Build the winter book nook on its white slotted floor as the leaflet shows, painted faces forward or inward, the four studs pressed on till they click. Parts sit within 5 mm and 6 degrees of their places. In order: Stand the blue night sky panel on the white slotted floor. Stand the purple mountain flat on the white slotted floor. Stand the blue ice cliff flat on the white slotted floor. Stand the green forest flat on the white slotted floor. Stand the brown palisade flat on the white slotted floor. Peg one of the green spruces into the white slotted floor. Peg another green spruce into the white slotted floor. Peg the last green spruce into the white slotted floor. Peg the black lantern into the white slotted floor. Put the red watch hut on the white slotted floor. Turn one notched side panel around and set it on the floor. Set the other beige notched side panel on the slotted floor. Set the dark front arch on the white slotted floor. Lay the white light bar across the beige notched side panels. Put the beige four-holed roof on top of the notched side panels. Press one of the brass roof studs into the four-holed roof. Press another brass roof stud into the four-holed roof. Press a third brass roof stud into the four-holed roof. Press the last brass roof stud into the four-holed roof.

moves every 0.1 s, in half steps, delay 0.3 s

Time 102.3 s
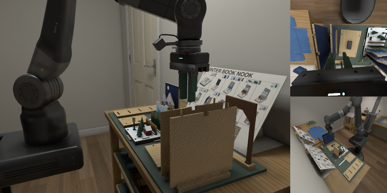C515 R530539389500600501456499590026e453436416

hold
hold
hold
hold
hold
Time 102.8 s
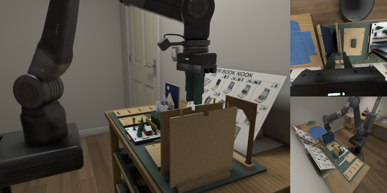C515 R533539384500600500463500593026e456438414

hold
hold
R497498503
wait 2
R497508503
R497518503
R497534500
R497546500
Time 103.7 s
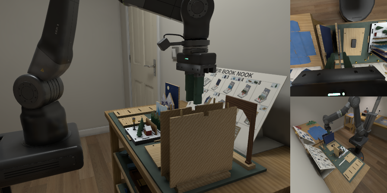C515 R533540385500600500463500593026e456438414

R499548501
R499540501
R496528501
R497516500
hold
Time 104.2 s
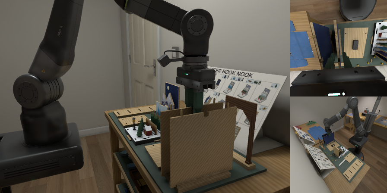C515 R533550385500600500463500593026e461440413

hold
R497498503501500499474
hold
hold
hold
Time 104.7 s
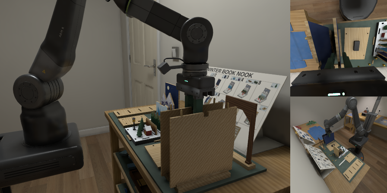C515 R533554385500600500463500593026e463441413

hold
hold
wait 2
R499476501
R498454504
R499442523500494500500
